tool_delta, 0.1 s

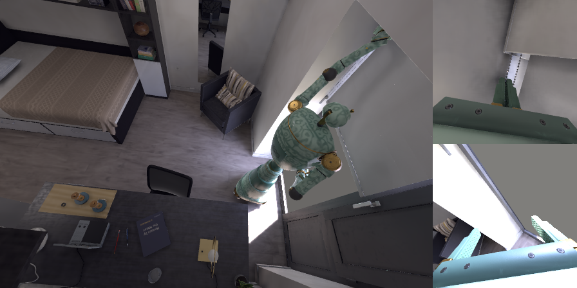R 976 1362 623, 53 37 76, 71 31 -64, 110. L 1182 394 1217, 63 -19 75, 76 -1 -64, 3. Base. Camera 2445, 9 85 51, 99 -11 0

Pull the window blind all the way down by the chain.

R500501499500500500500 L456503492499498500497 B500500500
